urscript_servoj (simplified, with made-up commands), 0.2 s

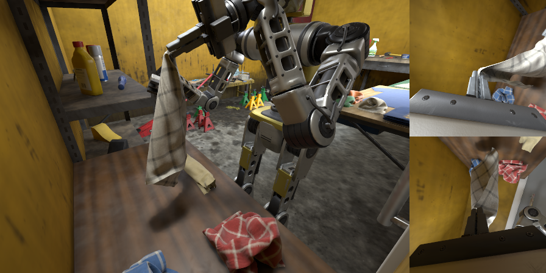R joints 23 13 -10 109 70 -71 -66, 494 -40 1083, 39 88 -28, -86 25 -44, 2. L joints 54 17 -24 126 22 -101 128, 515 119 1246, 89 -21 -41, -44 -7 -90, 2. Torso joints 483. Base. Camera 686 518 1269, -45 -76 -46, -85 52 -2
right: servoj([0.4055, 0.2191, -0.1677, 1.8956, 1.2175, -1.2453, -1.1448])
right: rq_move(251)
left: servoj([0.9408, 0.3027, -0.4157, 2.1973, 0.3906, -1.7714, 2.2336])
left: rq_move(250)
set_torso([0.483])
set_base([0.000, 0.000, 0.0000])

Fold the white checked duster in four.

right: servoj([0.3783, 0.2607, -0.1574, 2.0050, 1.1052, -1.2236, -1.0880])
right: rq_move(254)
left: servoj([0.9191, 0.3006, -0.4302, 2.2171, 0.3668, -1.7602, 2.2439])
left: rq_move(248)
